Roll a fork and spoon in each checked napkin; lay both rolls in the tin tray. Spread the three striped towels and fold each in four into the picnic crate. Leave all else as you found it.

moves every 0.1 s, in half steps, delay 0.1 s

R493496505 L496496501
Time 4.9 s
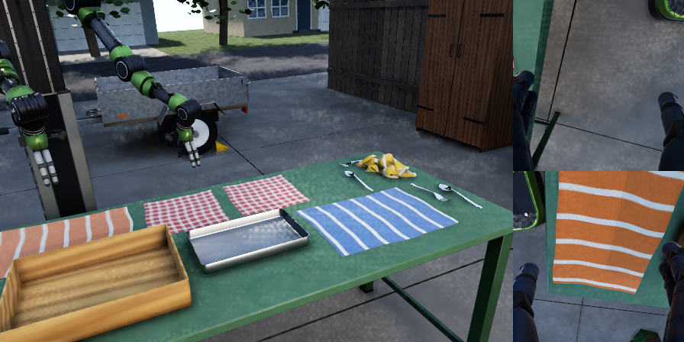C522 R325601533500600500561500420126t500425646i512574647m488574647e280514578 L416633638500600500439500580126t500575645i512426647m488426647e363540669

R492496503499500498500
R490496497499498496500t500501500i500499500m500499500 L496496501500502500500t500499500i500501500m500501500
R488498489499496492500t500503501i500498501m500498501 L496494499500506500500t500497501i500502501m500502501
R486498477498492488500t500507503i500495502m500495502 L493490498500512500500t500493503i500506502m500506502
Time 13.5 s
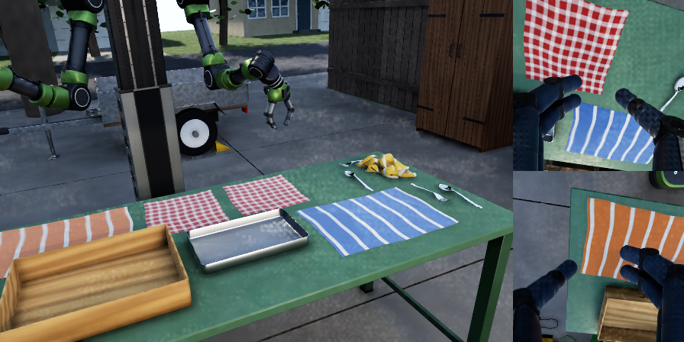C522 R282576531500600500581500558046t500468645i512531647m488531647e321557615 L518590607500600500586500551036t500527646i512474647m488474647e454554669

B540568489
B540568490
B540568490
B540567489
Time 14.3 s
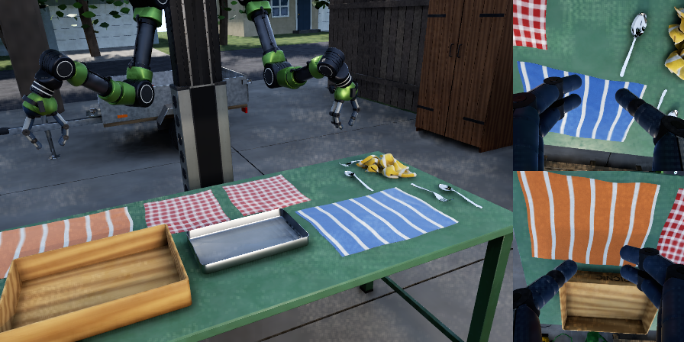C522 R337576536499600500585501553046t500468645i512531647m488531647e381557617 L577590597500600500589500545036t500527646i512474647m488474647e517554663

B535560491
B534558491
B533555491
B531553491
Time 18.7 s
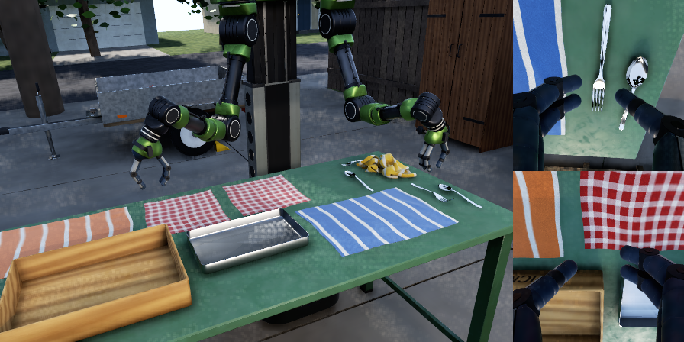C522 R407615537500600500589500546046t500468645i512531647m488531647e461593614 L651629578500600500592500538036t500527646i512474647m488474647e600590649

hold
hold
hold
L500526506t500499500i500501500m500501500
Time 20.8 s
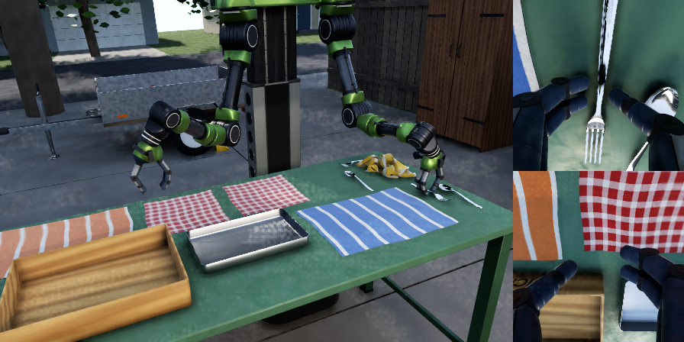C522 R407617537500600500589501546046t500468645i512531647m488531647e461598613 L651654581500600500592500538019t500519645i512482647m488482647e599598653

Lt500495500i500506500m500506500
L501500502t500495500m500506500
R501498504 Lt500495500i500505500m500505500
Lt500495500i500506500m500506500
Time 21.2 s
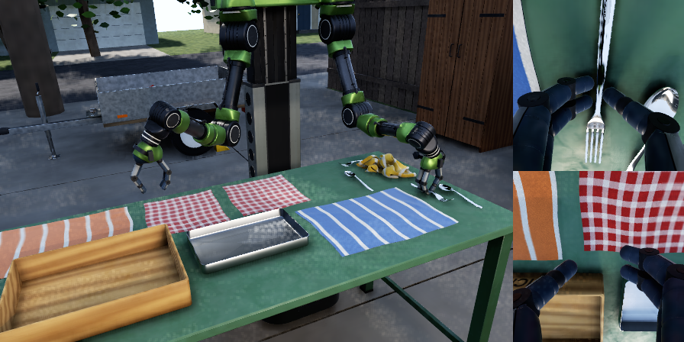C522 R407618537500600500589500546046t500468645i512531647m488531647e461598613 L651654581500600500592500538008t500513646i512487647m488488647e599598653

Lt500495500i500506500m500506500
Lt500499500i500501500m500501500
Lt500494497i500505498m500504498
Lt500488493i500509495m500509495
R501498502 Lt500484492i500512494m500512494
Lt500486493
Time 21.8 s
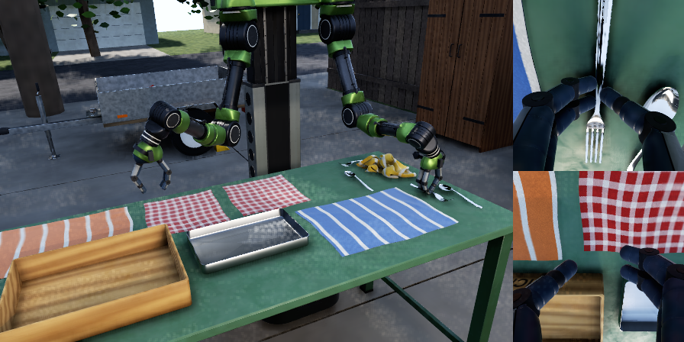C522 R407618537500600500589500546046t500468645i512531647m488531647e461599614 L651654581500600500592500538002t500509645i512490646m488491647e599598653

Li500512495
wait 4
L501498502
L501496502
L501488502
L501482502
L501476502t500494498i500506498m500507497
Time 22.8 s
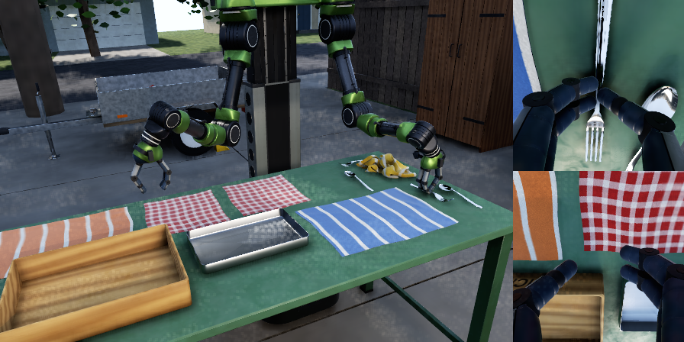C522 R407618537500600500589500546046t500468645i512531647m488531647e461599613 L651653581500600500592500538000t500504642i512494645m488493646e599598653

L496466501500502500500
L473444501500508500500t500492497i500506498m500506498
L447428500500516500500t500492496i500506497
L422432500500524500500i500506497m500506497
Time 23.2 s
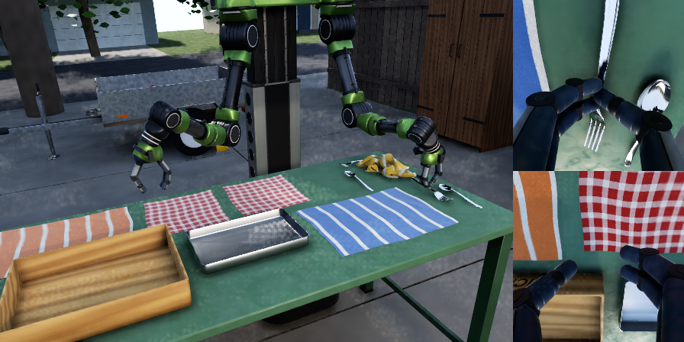C522 R407618537499600500589501546046t500468645i512531647m488531647e461599613 L650648580500600500593500537000t500503642i512495645m488496645e598598653

L409454500500528500500t500492496i500507497m500508497
L399478502501530502500
L397492502501532502500
L393498504501534502500i500507497
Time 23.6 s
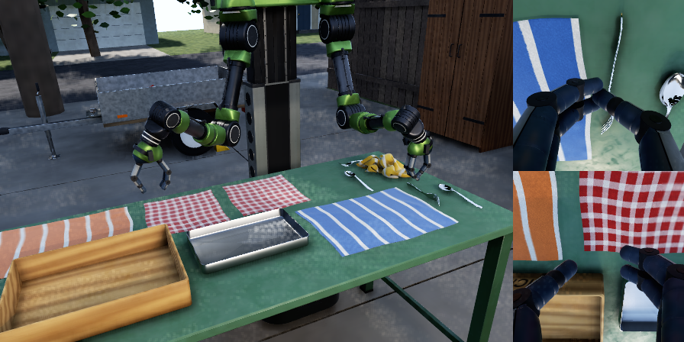C522 R407618537500600500589500546046t500468645i512531647m488531647e461599613 L636639580500600500597500523000t500502642i512496645m488496645e593600657

L391500504500536500500
L387498504500538500500
L383500505500538500500t500497499i500503499m500503499
L379500506501538502500t500503502i500498501m500498501
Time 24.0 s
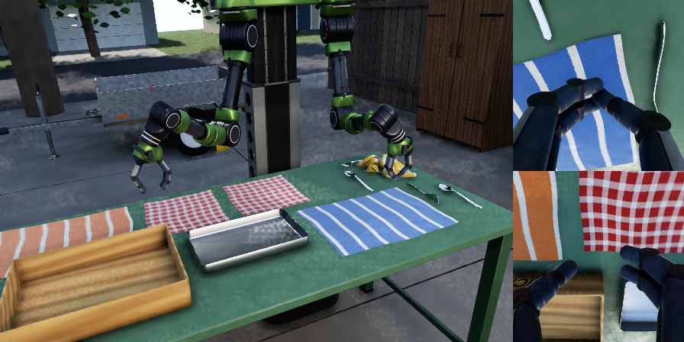C522 R407618537500600500589501546046t500468645i512531647m488531647e461599613 L618639580501600500600499503000t500502642i512496645m488496645e586603663

L378500509501540502500
L376500510499542503500
L376498510499542503500
L386500508499538503500m500501500
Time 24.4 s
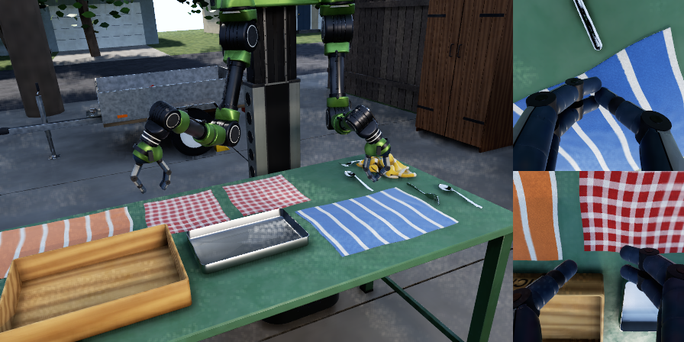C522 R407618537500600500589501546046t500468645i512531647m488531647e461599613 L598639581501600500598499480000t500505644i512494646m488495646e581605668

L424498506
L462500505501512502500
hold
Li500501500
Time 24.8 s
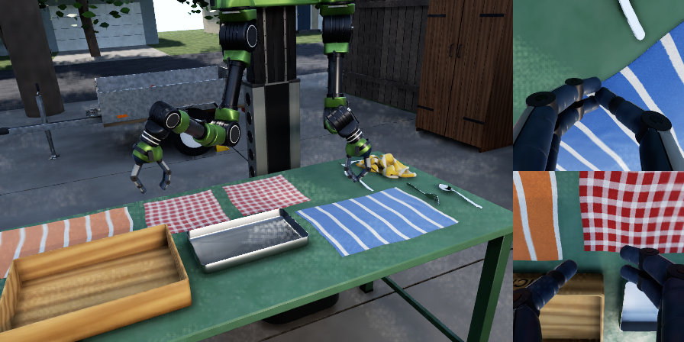C522 R407618537500600500589500546046t500468645i512531647m488531647e461599613 L583639582500600500593500465000t500505644i512494646m488495646e579605671

hold
L511498502500496500500i500501500
L530498502500490500500t500502501i500498500m500498500
L562498501500480500500t500507502i500494501m500494501
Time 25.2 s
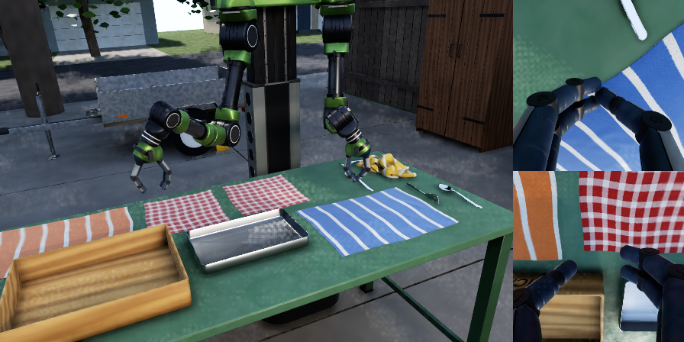C522 R407618537500600500589501546046t500468645i512531647m488531647e461599613 L583639582500600500593500464000t500505644i512495646m488495646e579605671

L594500501500470500500t500508502i500493501m500493501
L616500499500462500500t500509501i500492501m500492501
L623500499499460498500i500495500m500494500
L620498498497462499500t500505500i500495500m500494500
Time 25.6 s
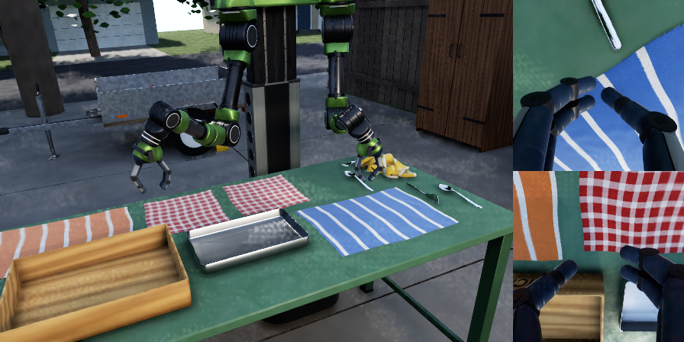C522 R407618537500600500589500546046t500468645i512531647m488531647e461599613 L596639582499600501598501478007t500513646i512488647m488489647e581605669

L614500500499464498500
L608498498499466498500t500504500i500496500m500496500
L603500498499468498500
L596500496499470498500
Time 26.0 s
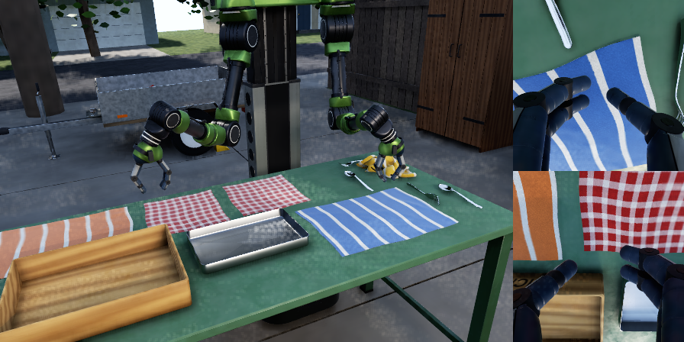C522 R407618537500600500589500546046t500468645i512531647m488531647e461599613 L615639581500600500600500500018t500518646i512483647m488483647e585603664

L590500496500472500500
L581504495500474500500
L575508495500478500500
L569516492499480498500
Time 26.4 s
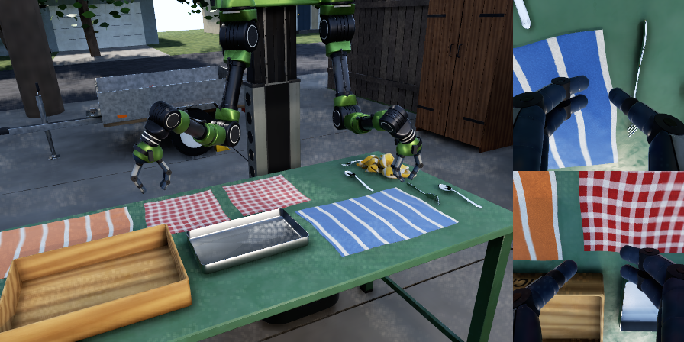C522 R407618537500600500589500546046t500468645i512531647m488531647e461599613 L630639580499600500599501516021t500520646i512481647m488481647e590601659

L563528493499482498500
L552532492499486498500
L538530495500490500500
L525520498500494500500
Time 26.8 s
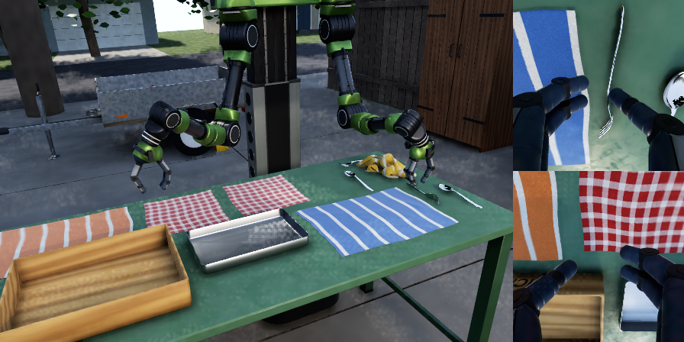C522 R407618537500600500589500546046t500468645i512531647m488531647e461599613 L641643578500600500596500527021t500520646i512481647m488481647e595599654

hold
L505504502
hold
hold
